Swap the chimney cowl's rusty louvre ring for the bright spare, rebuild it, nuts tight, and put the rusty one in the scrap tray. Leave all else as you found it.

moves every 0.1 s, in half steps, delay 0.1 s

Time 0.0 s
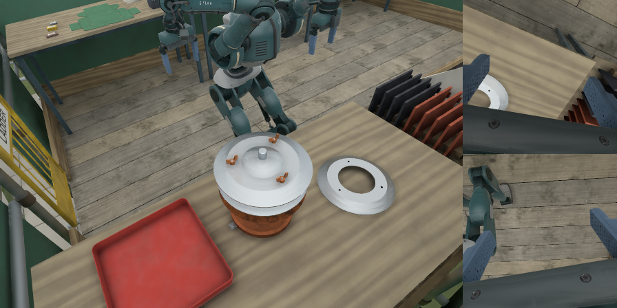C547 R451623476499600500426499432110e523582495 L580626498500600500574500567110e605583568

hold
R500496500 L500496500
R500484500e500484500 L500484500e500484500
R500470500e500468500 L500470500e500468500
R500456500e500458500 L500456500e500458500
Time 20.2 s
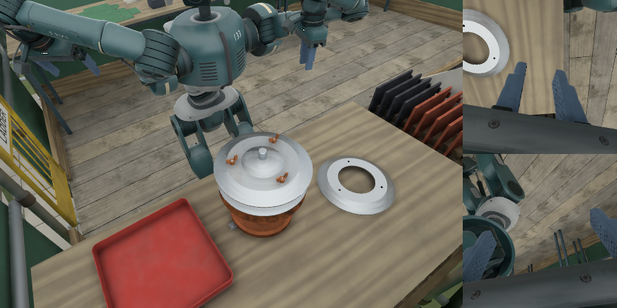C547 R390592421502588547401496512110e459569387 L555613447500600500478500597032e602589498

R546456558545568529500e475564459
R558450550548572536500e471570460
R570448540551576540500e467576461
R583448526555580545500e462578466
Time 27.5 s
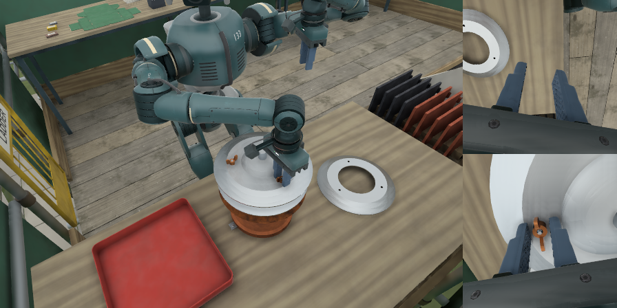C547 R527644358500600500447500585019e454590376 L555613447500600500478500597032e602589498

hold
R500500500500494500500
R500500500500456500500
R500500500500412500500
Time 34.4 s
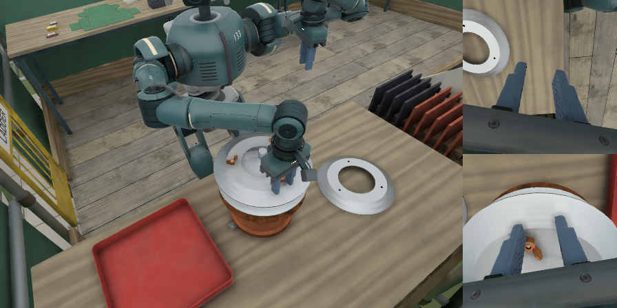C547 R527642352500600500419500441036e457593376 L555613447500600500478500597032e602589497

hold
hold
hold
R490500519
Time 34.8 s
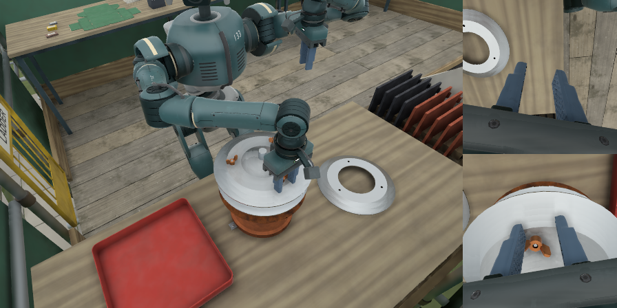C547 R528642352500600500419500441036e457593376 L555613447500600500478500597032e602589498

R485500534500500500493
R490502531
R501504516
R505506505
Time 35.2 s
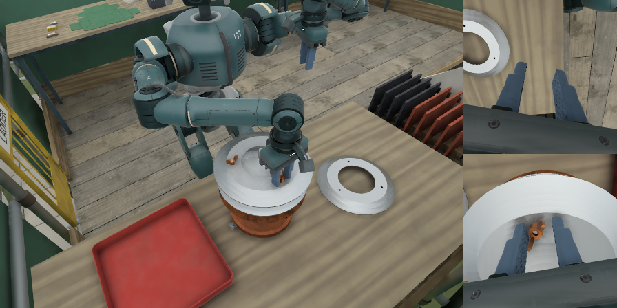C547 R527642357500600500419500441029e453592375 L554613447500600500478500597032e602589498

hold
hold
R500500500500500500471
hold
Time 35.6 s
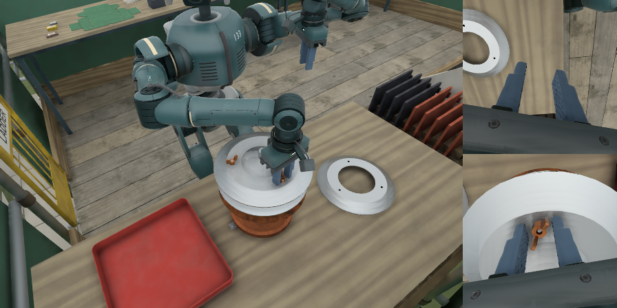C547 R527643358500600500419500441029e454593375 L555613447500600500478500597032e602589498

hold
hold
R500498500
R500494500
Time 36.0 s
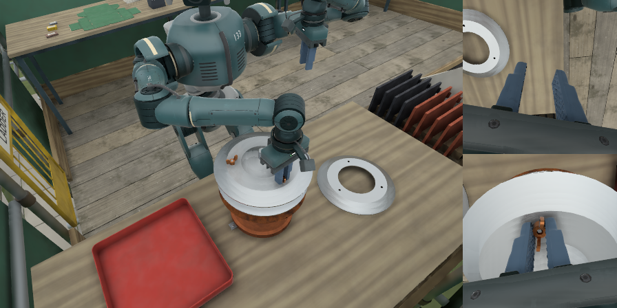C547 R527643358500600500419500441014e454593375 L555613447500600500478500597032e602589498

R500492500
R500494500
hold
hold
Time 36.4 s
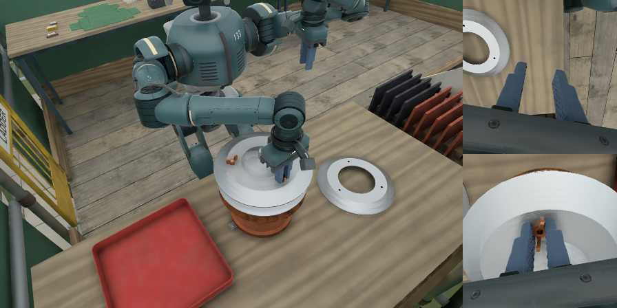C547 R527642358500600500419500441014e454592375 L555613447500600500478500597032e602589498

hold
R500490500
R500480500
R500468500
R497462504
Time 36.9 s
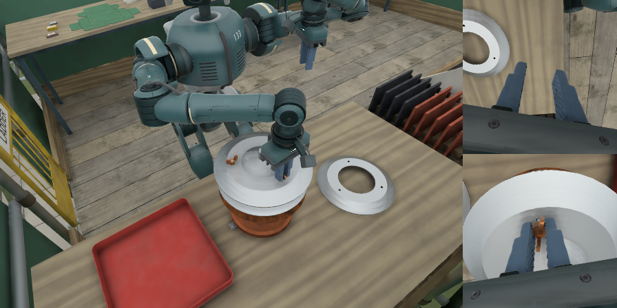C547 R527639358500600500419500441014e454591376 L555613447500600500478500597032e602589498

R482458511500506500500
R461460521500516500500 L498500498
R434468534500524500500 L494502491500498500500
R414480547500526500500e407480488 L488506479500496500500e492486486
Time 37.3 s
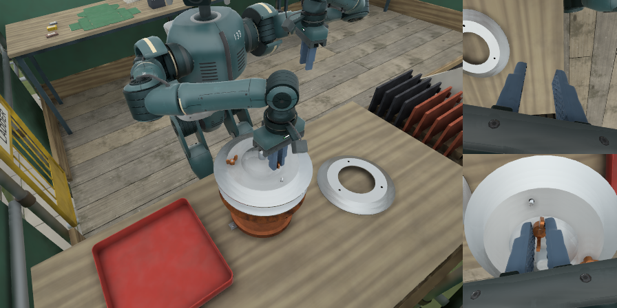C547 R522630361500600500415500448014e450587375 L554613446500600500477500597032e602589497

R405494551502528500500e398486493 L477510459500492500500e486468475
R402504553502530500500 L467514439500490500500e478460457
R402514555502530500500 L458518423500488500500e471468436
R402520553502530500500 L453522414500486500500e466482420
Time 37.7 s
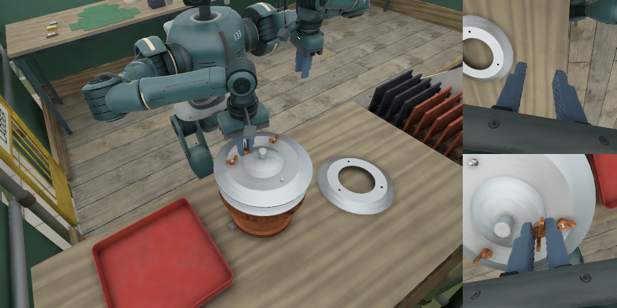C547 R502629372501600499406500467014e429585374 L549616437500600501471499596032e599584491

R404526553502530500500 L452526411498484500500e461490415
R407532552502530502500 L452528411498484500500
R409542550502530502500 L452530411500484500500
R413550549502530500500 L452532410500484502500
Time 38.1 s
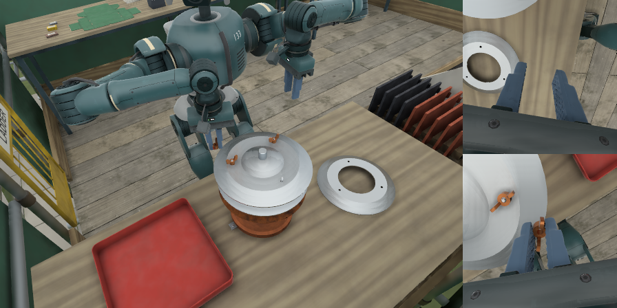C547 R482635383500600499401500488014e409588376 L539621418500600500461500592032e591581474

R420562544502530500500 L452536411498484502500
R429572540502530500500 L454538418498484500500
R443584532502528500500 L464540434500486500500
R459596523500528500500e461534521 L473540450500490500500
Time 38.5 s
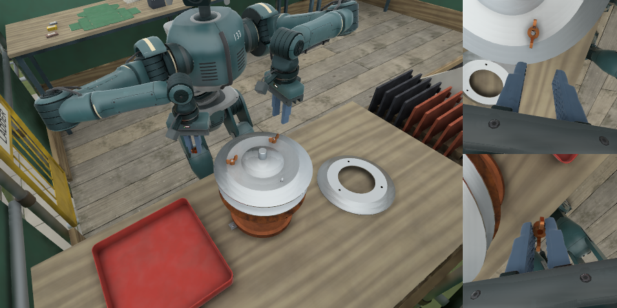C547 R465649391500600500401500510014e392596382 L529629400500600501450500587032e580583458

R480602510500530500500 L485532471498494502500
R495606503500530500500 L494522489498496502500
R500610500500528500500 L500510498
R500610500500528500500
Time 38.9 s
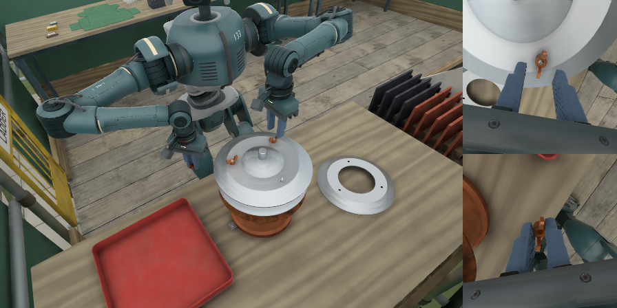C547 R461671394500600500405500532014e387604384 L526635395500600500446500584032e575586452

R500608500500528498500
R502606500500530498500e523532486
R500600500500528500500
R500592500500524500500
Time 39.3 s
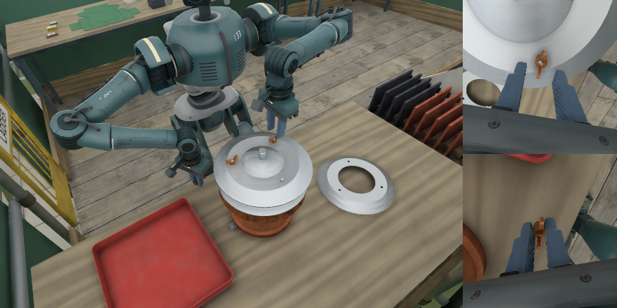C547 R461695394500600500414500551014e391612381 L526635395500600500446500584032e575586452

R500570500500516500500
R500546500498508500500
R500520498498504500500
R500506500
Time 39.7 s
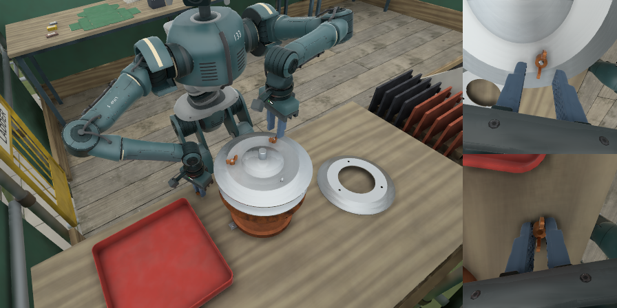C547 R461708394500600500420500560014e396618379 L526635395500600500446500584032e575586452

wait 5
L500500498
hold
hold
R500504500 L496510497
R500502500500500500518 L494520499500502500500
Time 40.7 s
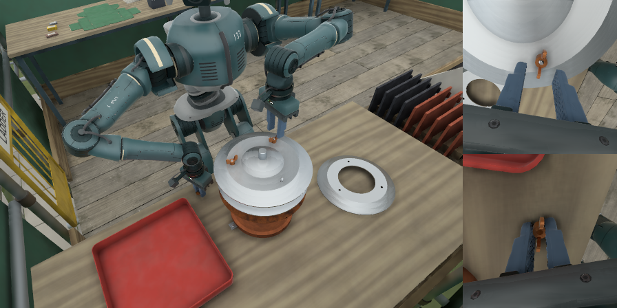C547 R461708394500600500420500560014e396618379 L526635395500600500446500584032e575586452

R500500500 L496530499
L498534500500502500500
L500530500
L500520500
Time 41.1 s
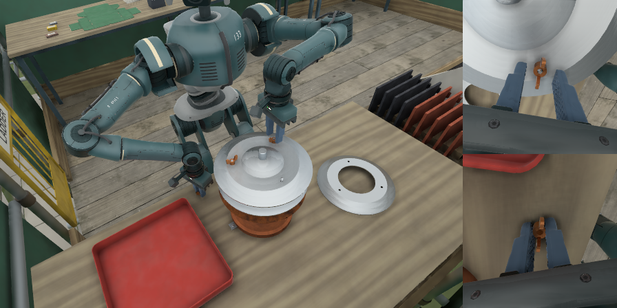C547 R461708394500600500420500560014e396618379 L525641395500600500447500585032e575589451

L500510500
hold
hold
L502500500500500500468
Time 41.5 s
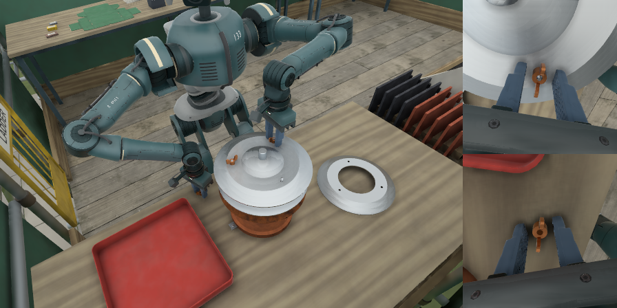C547 R461708394500600500420500560032e396618379 L525644395500600500447500585032e576591451

hold
hold
hold
hold
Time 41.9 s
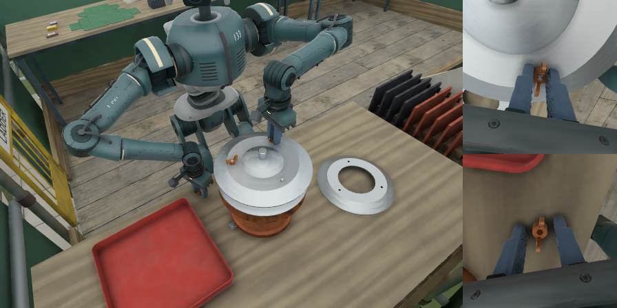C547 R461708394500600500420500560032e396618379 L525644395500600500447500585015e576591451

hold
L498500500500492500500
L498500500500454500500e496486501
L500500500500414500500
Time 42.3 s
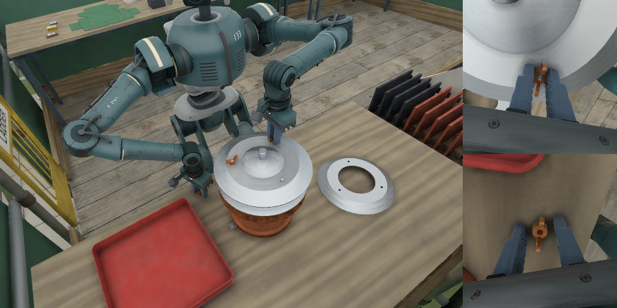C547 R461708394500600500420500560032e396618379 L525644395500600500443500582015e576591451

L500500500502392500500
L500500500502390502500
L500500500500388502500
L500500500500386502500
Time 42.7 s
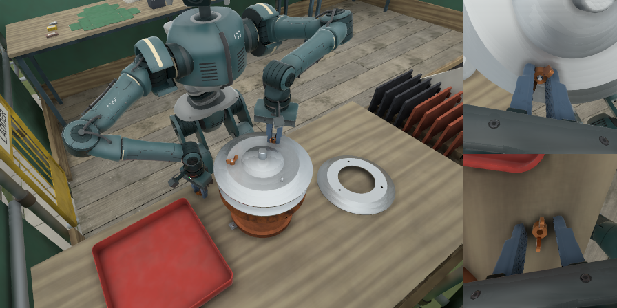C547 R461708394500600500420500560032e396618379 L525644395500600500402500520014e575587452

L500500500500386502500
L500500500502396502500
L500500500502434502500
L500500500500474500500
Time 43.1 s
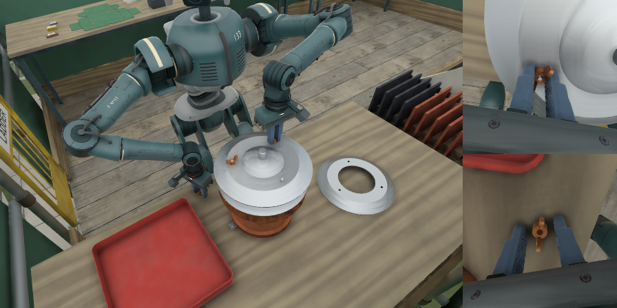C547 R461708394500600500420500560032e396618379 L525644395500600500416500446014e574584452

hold
hold
L500500500500500500522
hold
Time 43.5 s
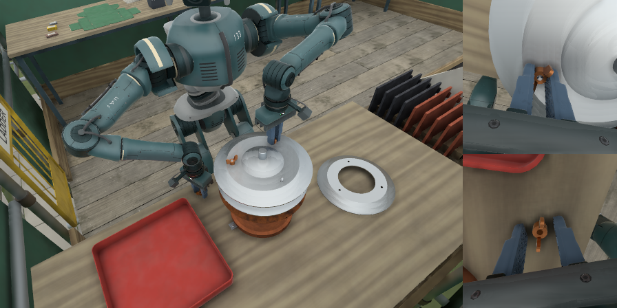C547 R461708394500600500420500560032e396618379 L525644395500600500419500442014e574583452

hold
hold
hold
hold
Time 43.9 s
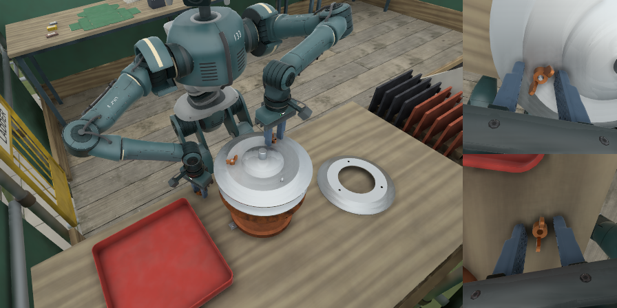C547 R461708394500600500420500560032e396618379 L525644395500600500419500441036e574583453

L503498496e498492502
L519496487
L536492484
L549494501
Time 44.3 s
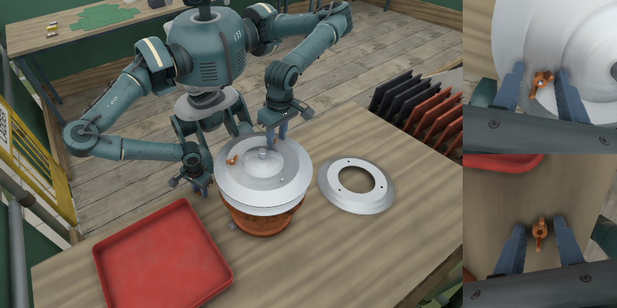C547 R461708394500600500420500560032e396618379 L528643393500600500419500442036e574582453

L547498523
L523500539
L495500546
L474500542
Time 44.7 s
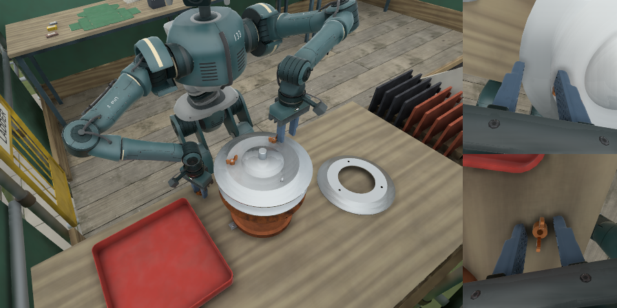C547 R461708394500600500420500560032e396618379 L534643398500600500419500441036e579582458

L463500534
L454498508
L455498477
L477500461
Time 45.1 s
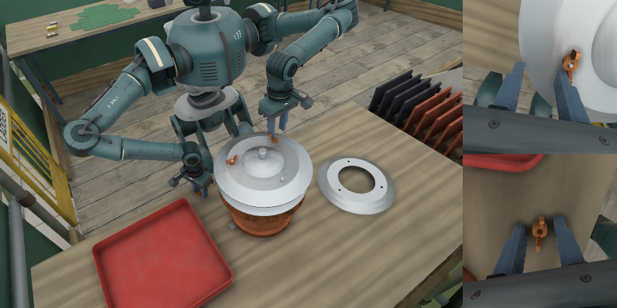C547 R461708394500600500420500560032e396618379 L527642402501600500419500441035e579581458

L502500456
L526500458
L537500464
L544500492
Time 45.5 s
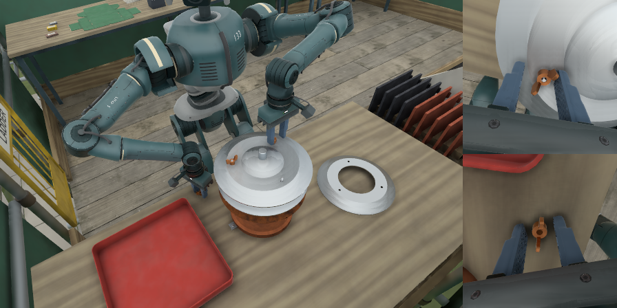C547 R461708394500600500420500560032e396618379 L528642394500600500419500442036e574582453

L545500523
L523500541
L495500546
L474500542
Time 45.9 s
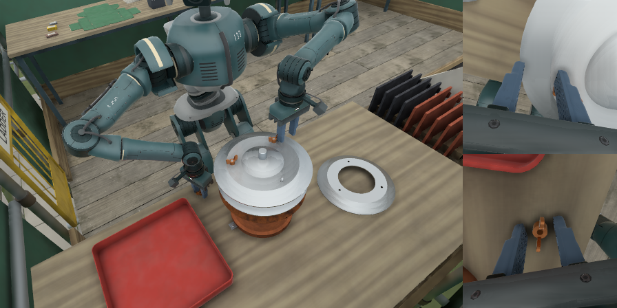C547 R461708394500600500420500560032e396618379 L534642398500600500419500441036e579583458

L463498534
R500500500 L456498508
L455498477
L477500461
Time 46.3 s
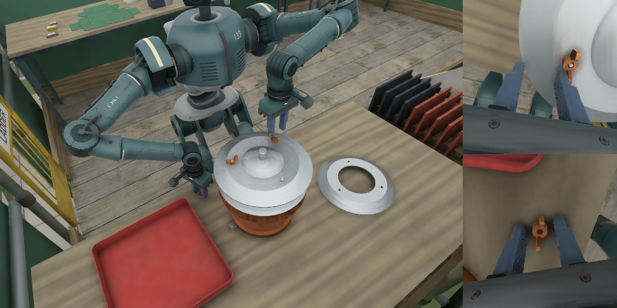C547 R461708394500600500420500560032e396618379 L527642402501600500419500441035e579581458

L502500456
L526502458
L537502464
L544502492
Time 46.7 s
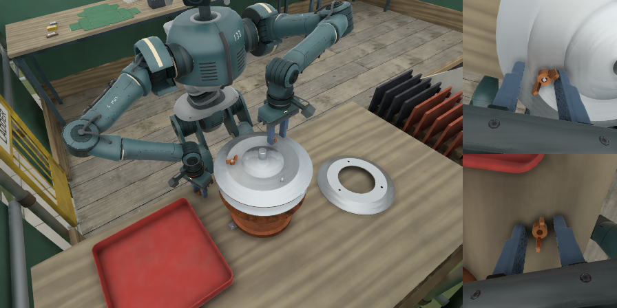C547 R461708394500600500420500560032e396618379 L528642394500600500419500442036e574583453

L543500522e533492533
L523498541
L495498546
L474500542
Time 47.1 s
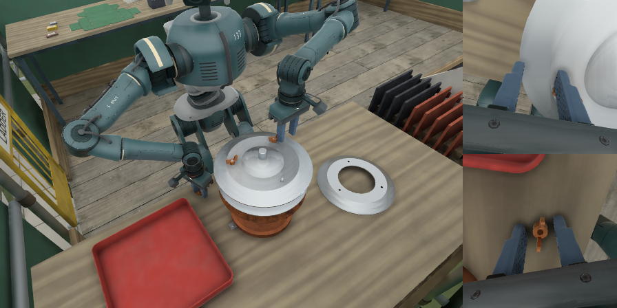C547 R461708394500600500420500560032e396618379 L534642398500600500419500441036e579582458

L463500534
L456498506
L455498477
L477500461
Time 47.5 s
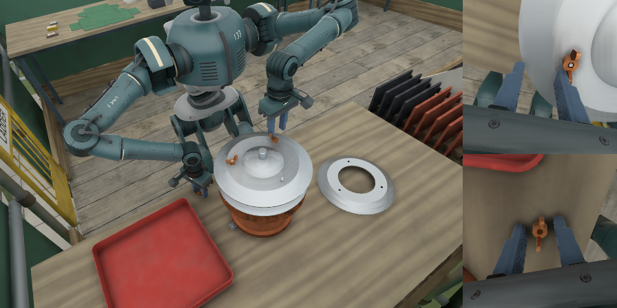C547 R461708394500600500420500560032e396618379 L527642402501600500419501441035e579580458

L502500456
L528500459
L539500467
L544500492
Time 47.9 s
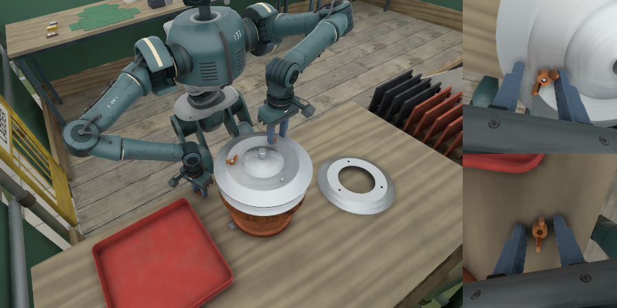C547 R461708394500600500420500560032e396618379 L528642394500600500419500442036e574582453

L543500520
L523500539
L495500546
L473500544
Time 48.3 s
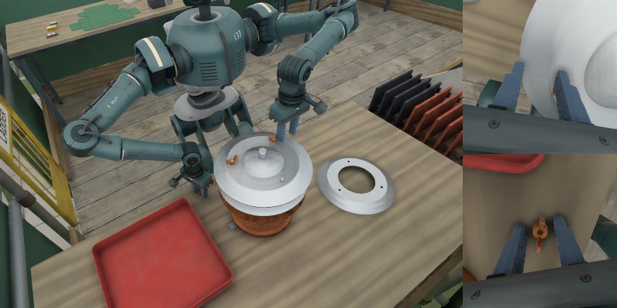C547 R461708394500600500420500560032e396618379 L534642398500600500419500441036e579582458

L463498534
L454498508
L453500481
L467500480
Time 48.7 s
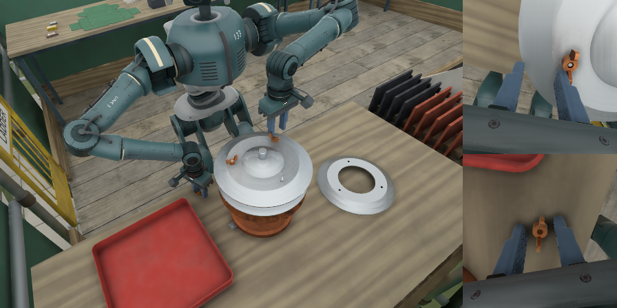C547 R461708394500600500420500560032e396618379 L527642402501600500419500441035e579581458

hold
hold
hold
hold
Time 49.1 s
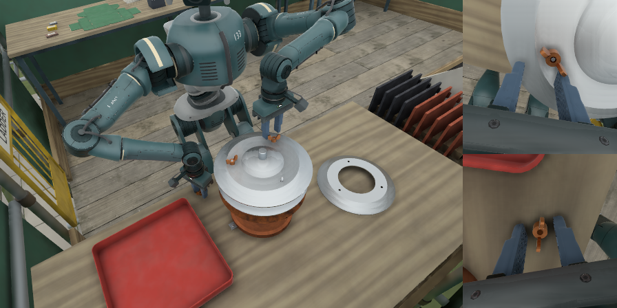C547 R461708394500600500420500560032e396618379 L524642400500600500419500441036e576581455

L510500481
L517502465500500500493
L510504467
L497506483
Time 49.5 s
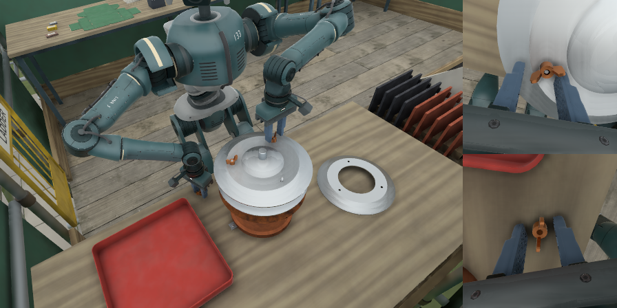C547 R461708394500600500420500560032e396618379 L526642396500600500419500441031e575582454

L493504495
hold
hold
L500500500500500500471
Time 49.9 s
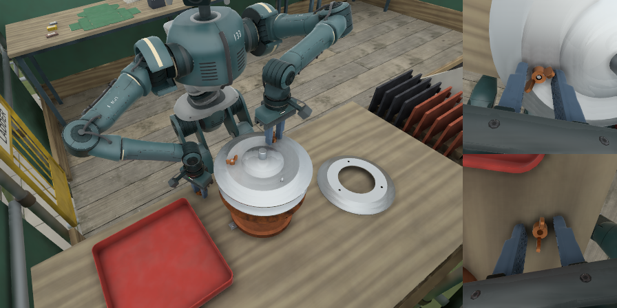C547 R461708394500600500420500560032e396618379 L525643394500600500419500441029e573583452

hold
hold
hold
hold
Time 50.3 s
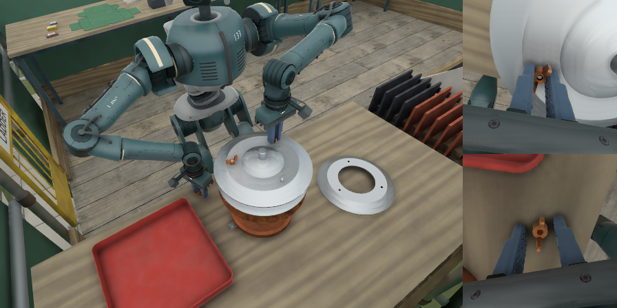C547 R461708394500600500420500560032e396618379 L525643394500600500419500441014e573583452

hold
R500498500 L500498500
R500486500 L500490500
R500470500 L500480500
R500444500500502498500 L500468500
R500422500500504500500 L502462500
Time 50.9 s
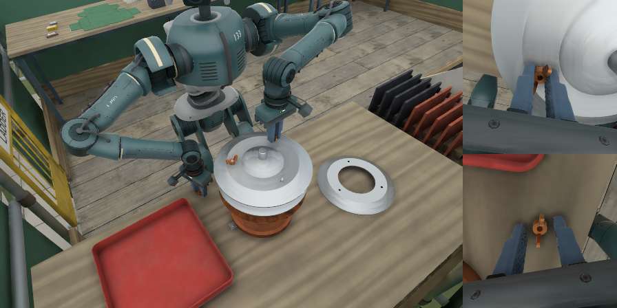C547 R461705394500600500420500560032e395617380 L525641394500600500419500442014e573582453

R500406500500508500500 L513464505500506500500
R500400500500510500500e478460510 L531474510500514500500
R500396500502512500500 L559492519500522500500
R500396500502512500500 L584510528500530500500e554508549
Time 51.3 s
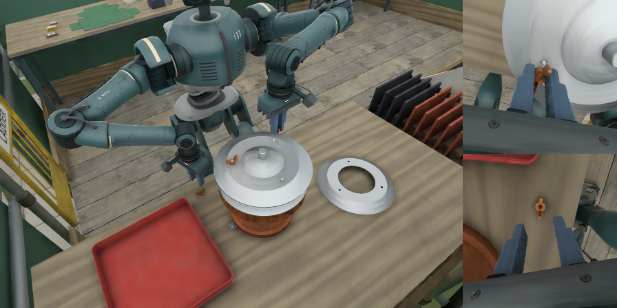C547 R461686393500600500423501564032e389610382 L528633395500600500416500445014e575579455

R500396500500512502500 L598524533500534500500
R502398500500512502500 L602530533500536498500
R509398494500512500500 L604536534500538498500
R521402488500512500500 L602540533500538498500
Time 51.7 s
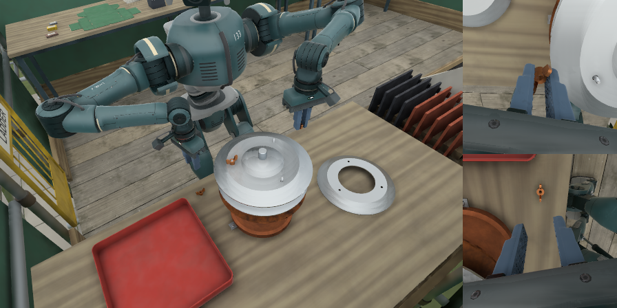C547 R461663394500600500429500571032e387603384 L548637402500600500406500467014e587583467

R539410477502512500500e545458480 L600542533500538500500
R557420468502512500500e560452473 L600544533500538500500
R571434460500512500500e571456471 L598546531500536498500
R578444456500512500500e579462472 L598548531500536498500
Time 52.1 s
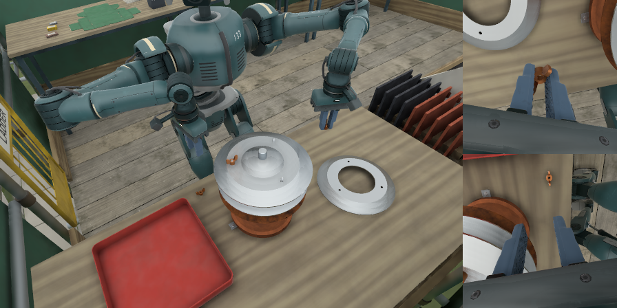C547 R469644389500600500436500577032e394595381 L569646409499600500400499495014e597590479

R582456452500512500500e582468475 L596550530500538498500
R582468452500512500500e583476479 L594552530500538500500
R573486459498510500500e572484485 L594554530500538498500
R559498466498508500500e557490490 L594558532500538498500
